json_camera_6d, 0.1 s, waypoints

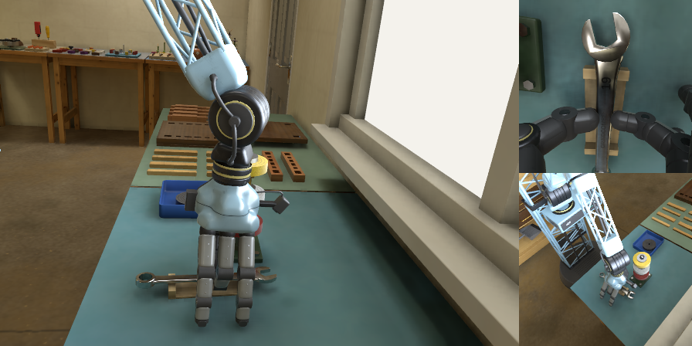R -73 173 724, -16 93 32, 21 35 -91, 12, tips 0 -19 159, 30 95 176, 0 16 161, -30 95 176. Camera 441, 8 -94 -34
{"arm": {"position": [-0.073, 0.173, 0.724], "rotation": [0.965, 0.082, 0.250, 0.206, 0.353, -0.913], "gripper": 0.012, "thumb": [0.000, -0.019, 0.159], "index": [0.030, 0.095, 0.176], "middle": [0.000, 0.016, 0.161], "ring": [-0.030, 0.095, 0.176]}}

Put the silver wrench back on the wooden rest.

{"arm": {"position": [-0.074, 0.179, 0.726], "rotation": [0.965, 0.093, 0.244, 0.197, 0.354, -0.914], "gripper": 0.000, "thumb": [0.000, -0.007, 0.151], "index": [0.030, 0.095, 0.176], "middle": [0.000, -0.002, 0.151], "ring": [-0.030, 0.095, 0.176]}}
